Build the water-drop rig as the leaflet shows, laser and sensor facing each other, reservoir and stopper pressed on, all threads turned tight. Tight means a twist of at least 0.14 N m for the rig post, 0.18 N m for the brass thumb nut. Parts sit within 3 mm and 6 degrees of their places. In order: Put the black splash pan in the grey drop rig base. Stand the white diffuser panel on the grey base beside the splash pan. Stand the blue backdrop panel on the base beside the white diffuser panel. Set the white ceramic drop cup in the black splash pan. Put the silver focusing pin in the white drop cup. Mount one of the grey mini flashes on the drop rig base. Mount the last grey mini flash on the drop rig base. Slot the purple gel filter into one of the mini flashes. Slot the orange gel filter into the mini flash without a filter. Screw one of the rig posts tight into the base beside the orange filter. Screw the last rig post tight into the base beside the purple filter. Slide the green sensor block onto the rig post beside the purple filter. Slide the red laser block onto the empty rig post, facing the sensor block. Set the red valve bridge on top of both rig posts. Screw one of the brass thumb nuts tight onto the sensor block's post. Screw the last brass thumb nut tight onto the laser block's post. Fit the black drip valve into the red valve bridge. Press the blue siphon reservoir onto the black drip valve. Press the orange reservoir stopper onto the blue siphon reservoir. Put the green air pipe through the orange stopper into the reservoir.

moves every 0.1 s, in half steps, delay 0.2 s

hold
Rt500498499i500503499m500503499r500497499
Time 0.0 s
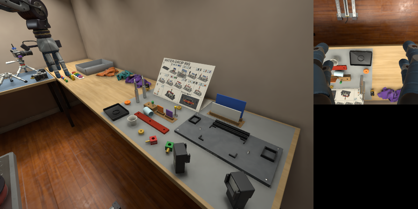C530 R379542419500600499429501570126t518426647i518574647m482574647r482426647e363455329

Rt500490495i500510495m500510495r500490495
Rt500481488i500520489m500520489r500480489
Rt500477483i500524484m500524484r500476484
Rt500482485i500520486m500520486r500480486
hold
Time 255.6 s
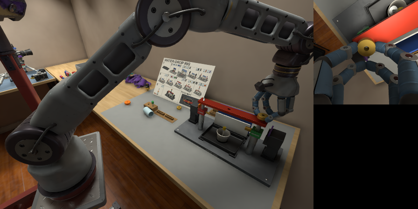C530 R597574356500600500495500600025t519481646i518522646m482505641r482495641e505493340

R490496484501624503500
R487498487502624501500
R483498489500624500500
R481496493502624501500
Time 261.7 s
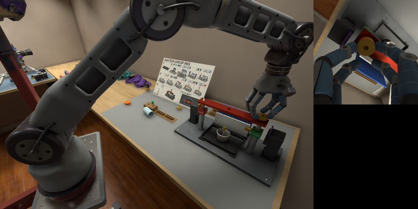C530 R593574361500600500400500506028t519479647i518523647m482518646r482483646e502490342

Rm500482491r500517491
Rt500523491i500467485m500484493r500515493
hold
R501496498
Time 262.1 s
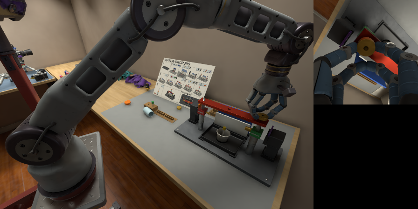C530 R593574361500600500400500506025t519481646i518521646m482505641r482494641e503491342

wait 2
R506498496500550500500
R514498494500600500500
R516498490500622500500
R513498487500624500500
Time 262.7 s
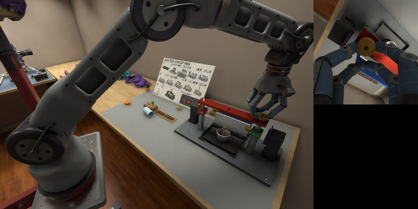C530 R594574361500600501404500529025t518481646i518522646m482505642r482494641e503492342

R511498483502624501500
R505498480502624501500
R501498480502624501500
R498498481501624503500
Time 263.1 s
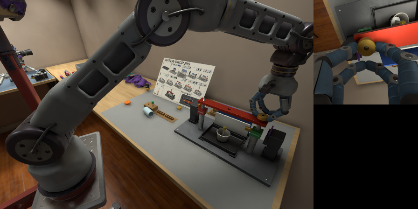C530 R597574358500600501462500593025t518481646i518522646m482505642r482494641e505493341

R494498481501624503500
R490498484500624500500
R487498487500624500500i500465483m500485491
R483498489502624501500
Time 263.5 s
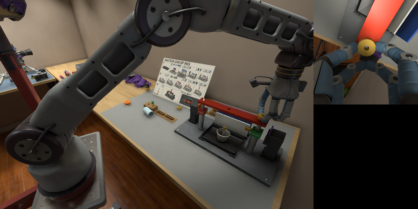C530 R596574354500600500549500587025t518482646i518522647m482505642r482494641e504492339

R483498494502624501500
R481498497502624501500
R481498502502624501500
R482498504502624501500
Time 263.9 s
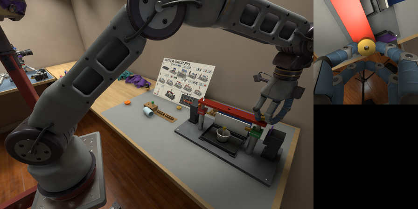C530 R593574352500600500599500516025t518481646i518522646m482505641r482494641e501488338

R484498510502624501500
R487498513500624500500
R490498515500624500500
R494498517502624501500
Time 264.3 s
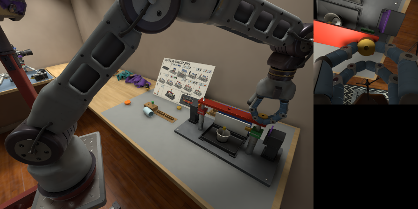C530 R589574354500600500574500433025t518481646i518522646m482505641r482494641e499486339

R498498517503624499500
R502498519500624500500
R506498519500626500500
R510498516500626500500t500517493i500474489m500488494r500512494
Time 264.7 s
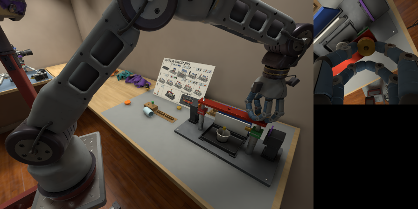C530 R588574357500600500494500400025t518481647i518522646m482505641r482494641e499486340

R513498513502624501500t500506498i500491497m500496498r500504498
R515498510502616501500t500499500i500500501m500501500r500499500
R509498504500574500500i500501500
R504500502498528499500t500499500
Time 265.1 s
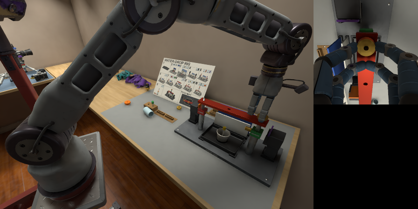C530 R590574361500600501418500442026t518480647i518523647m482505642r482494642e501488342

R500500500i500500499m500501500r500499500
R500500500500500500500t500498499i500502499m500502500r500498500
Rt500493499i500506499m500511502r500489502
Rt500490500i500509500m500518504r500484504
